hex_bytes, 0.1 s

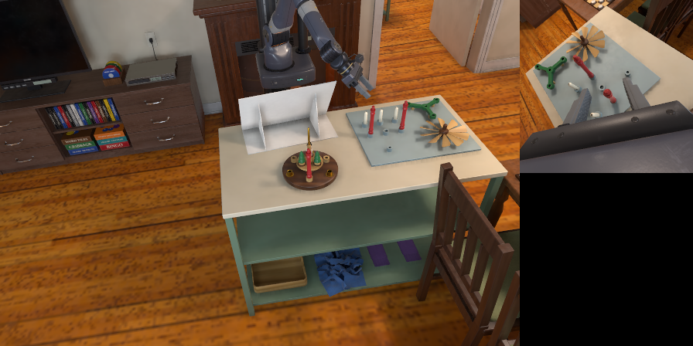R 351 868 1415, 65 70 -28, -38 -1 -92, 56. Base. Camera 1112, -7 67 74, 99 11 0

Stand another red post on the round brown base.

8237398F58008008007E9800800800
